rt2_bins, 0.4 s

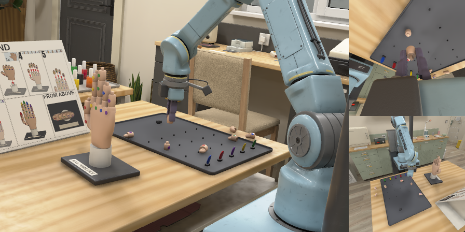R 535 -99 106, 1 0 -100, 83 -56 0, 17. Base. Camera -269 901 466, 60 -75 -27, -76 -64 10

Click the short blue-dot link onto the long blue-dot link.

0 131 189 176 128 129 26 255 128 128 128
